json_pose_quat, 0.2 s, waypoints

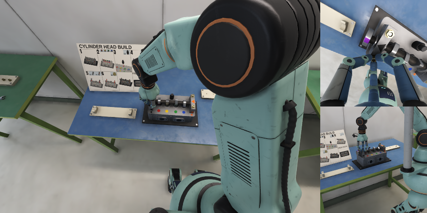R 378 288 159, -1 -1 -100, -4 -100 1, 9, tips 0 -12 146, 11 6 146, -10 6 146. Base. Camera 38 215 736, 49 3 -87, 7 -100 0
{"arm": {"position": [0.378, 0.288, 0.159], "rotation": [0.004, 1.000, -0.019, -0.005], "gripper": 0.009, "thumb": [0.000, -0.012, 0.146], "index": [0.011, 0.006, 0.146], "middle": [-0.010, 0.006, 0.146]}, "base": [0.000, 0.000, 0.000]}

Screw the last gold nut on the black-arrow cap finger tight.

{"arm": {"position": [0.378, 0.288, 0.160], "rotation": [0.005, 1.000, 0.020, -0.005], "thumb": [0.000, -0.013, 0.146], "index": [0.012, 0.007, 0.146], "middle": [-0.011, 0.007, 0.146]}}
